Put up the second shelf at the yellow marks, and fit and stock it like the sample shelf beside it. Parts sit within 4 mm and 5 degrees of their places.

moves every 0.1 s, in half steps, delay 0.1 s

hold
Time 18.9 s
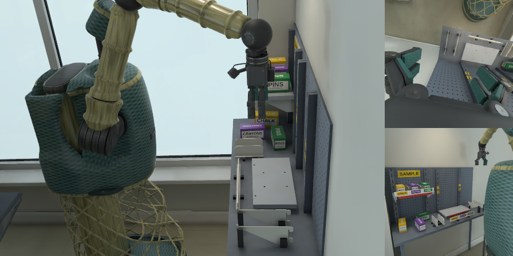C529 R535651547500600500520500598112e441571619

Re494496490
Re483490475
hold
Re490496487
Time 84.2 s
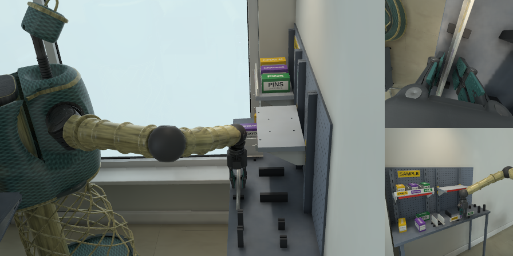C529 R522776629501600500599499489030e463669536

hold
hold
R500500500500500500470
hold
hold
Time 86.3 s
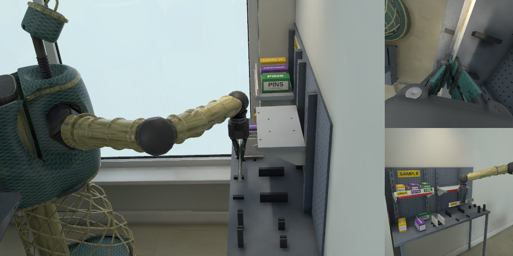C529 R526734628501600500599499489003e455657531

R513388502
R513390502
R517392501
R532408499501500502500
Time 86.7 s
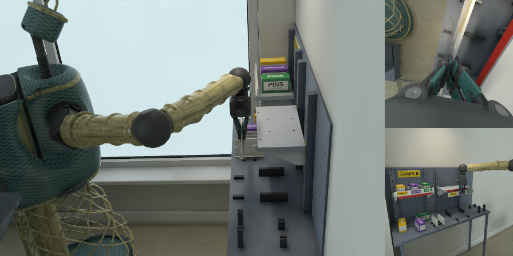C529 R528710628501600500599499489003e454649533

R549426496
R564458494
R567486495
R549506496
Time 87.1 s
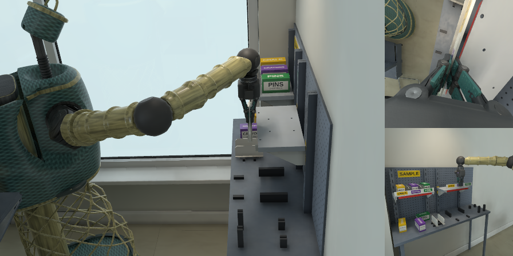C529 R540697627500600501599500489003e457644540

R528510497
R511506498
hold
hold
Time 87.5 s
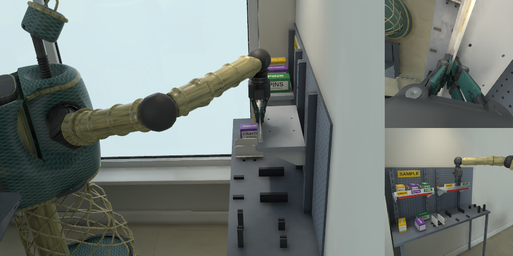C529 R545699626500600501599500489003e459644542

hold
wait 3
R499500503
R499502503
R497506502
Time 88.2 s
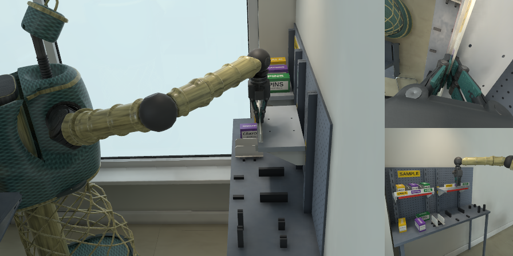C529 R545699626500600501599500489003e459644542

R497508502498500501500
R497508502
R499508503
R498508501
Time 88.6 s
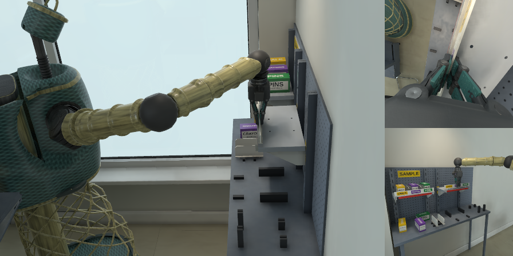C529 R545701627500600500599500489003e459645542

R498508501
R498508501
R498508501
R498506501
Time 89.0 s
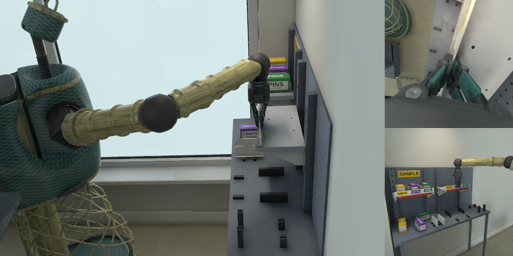C529 R545703627500600500599500489003e459645542

R498506501
R500506500
R498498501
hold
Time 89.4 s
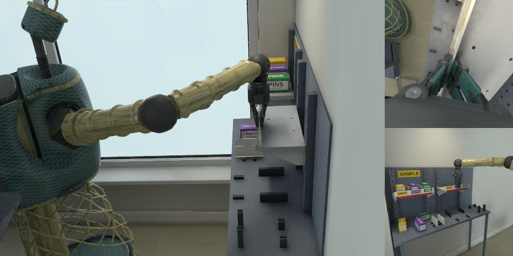C529 R545704627500600500599500489003e459646542

hold
hold
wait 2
R500500500500500500538
hold
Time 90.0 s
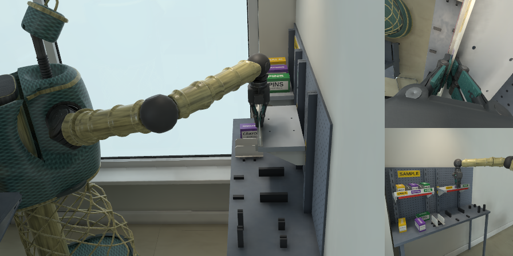C529 R545704627500600500599500489003e459646542

hold
R499498503
hold
hold
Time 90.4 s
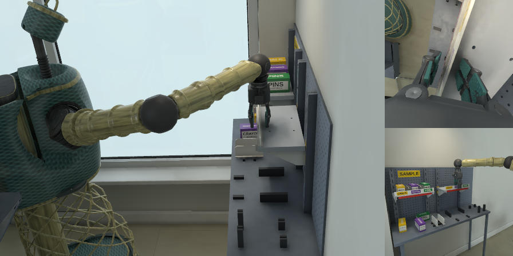C529 R545704627500600500599500489044e460646542

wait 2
R498496501
R498488501
R498476501
R494458506501504497500
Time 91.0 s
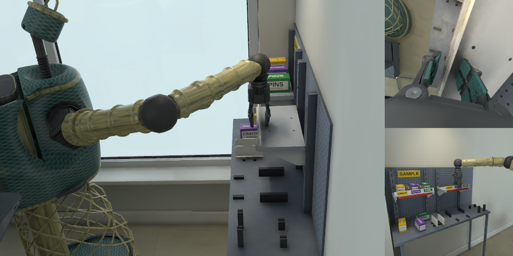C529 R545702627500600500599500489044e459645542

R486442515502510496500
R468438536505522492500
R453440554509534488500
R446458562511542484500
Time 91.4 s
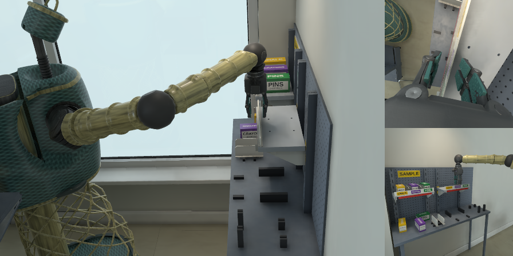C529 R540691632504600502597496477044e456640541

R448480566514544485500
R464522565512544486500
R480560563512542486500
R489586563512542486500
